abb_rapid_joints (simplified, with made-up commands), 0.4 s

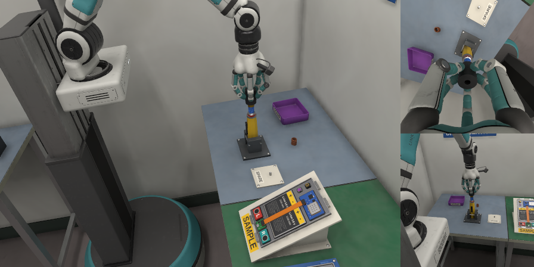R joints 14 30 104 0 45 -164, 573 -126 235, 0 0 -100, -86 50 0, 29, tips 0 -22 147, 22 -7 146, 13 19 147, -13 19 147, -21 -7 146. Torso joints 791. Camera 382 -1022 776, 0 80 -60, 98 -11 -14
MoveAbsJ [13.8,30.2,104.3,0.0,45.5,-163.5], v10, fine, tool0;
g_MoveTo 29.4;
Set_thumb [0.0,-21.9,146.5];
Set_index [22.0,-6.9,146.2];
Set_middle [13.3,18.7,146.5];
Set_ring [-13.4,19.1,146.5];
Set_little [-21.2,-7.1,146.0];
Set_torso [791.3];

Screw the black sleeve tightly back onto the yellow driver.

MoveAbsJ [13.8,33.5,104.6,0.0,41.8,-163.5], v100, fine, tool0;
g_MoveTo 14.8;
Set_thumb [0.0,-6.0,138.5];
Set_index [1.1,-1.6,135.1];
Set_middle [0.3,-0.2,134.5];
Set_ring [-1.1,1.7,135.2];
Set_little [-2.3,-0.2,135.1];
